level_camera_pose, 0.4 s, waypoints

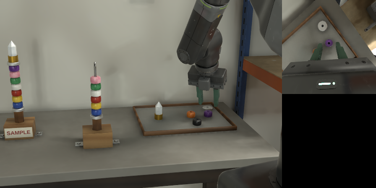R 219 403 1170, 15 93 33, 91 0 -41, 39. Camera 465, 0 31 95, 100 0 0
R555601543515593533591500459039

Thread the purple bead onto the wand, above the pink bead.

R555610545
